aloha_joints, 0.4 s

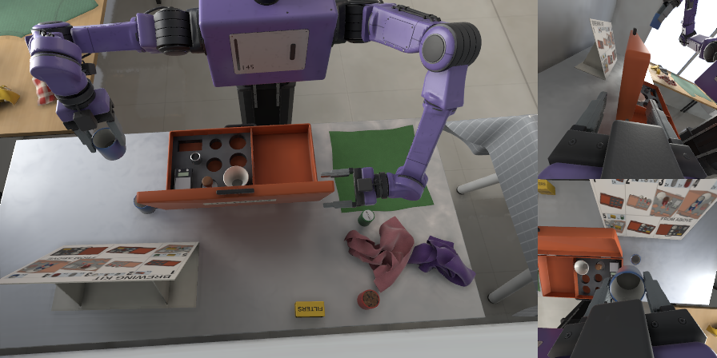R joints 148 91 69 120 -22 -140 75, 385 -388 403, 24 5 -97, 20 -98 0, 55. L joints 127 23 3 100 -147 90 17, 471 123 219, -7 -98 -18, -97 2 24, 70. Torso joints 837. Base. Camera 817 -49 1111, -40 2 -92, 8 100 -1
[2.208, 0.398, 0.058, 1.748, -2.573, 1.576, 0.300, 0.75, 2.587, 1.580, 1.208, 2.092, -0.377, -2.445, 1.318, 0.59, 0.837, 0.000, 0.000, 0.000]

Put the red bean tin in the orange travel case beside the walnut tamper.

[2.271, 0.439, -0.033, 1.723, -2.620, 1.588, 0.351, 0.75, 2.588, 1.579, 1.210, 2.090, -0.373, -2.449, 1.320, 0.53, 0.837, 0.000, 0.000, 0.000]
